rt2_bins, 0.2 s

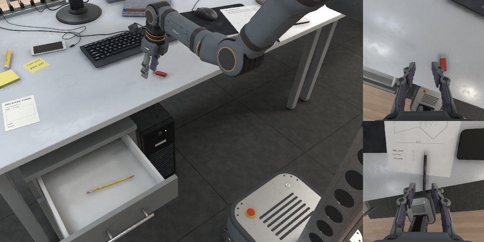R 529 -314 320, 19 13 -97, -28 -94 -18, 40. L 581 299 309, 22 9 -97, 39 -92 0, 40. Camera -239 753 974, 58 -42 -70, -59 -81 0

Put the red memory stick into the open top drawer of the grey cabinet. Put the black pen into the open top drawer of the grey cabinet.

0 128 128 128 128 128 128 158 135 105 132 129 128 125 158
